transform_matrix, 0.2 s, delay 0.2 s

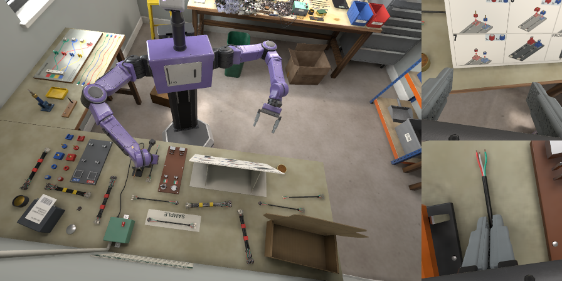R 482 -245 18, -36 13 -93, 34 94 0, 6. L 492 371 179, 65 -46 -60, -58 -82 0, 94. Base. Camera 964 -84 1057, -45 15 -88, 22 97 6
right matrix: -0.872 0.335 -0.356 0.482 0.310 0.942 0.127 -0.245 0.378 0.000 -0.926 0.018; gripper: 0.006
left matrix: 0.491 -0.576 0.653 0.492 -0.350 -0.818 -0.457 0.371 0.798 -0.004 -0.603 0.179; gripper: 0.094
base: 0.000 0.000 0.000

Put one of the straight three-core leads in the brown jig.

right matrix: -0.873 0.335 -0.355 0.483 0.310 0.942 0.127 -0.245 0.377 0.001 -0.926 0.029; gripper: 0.000
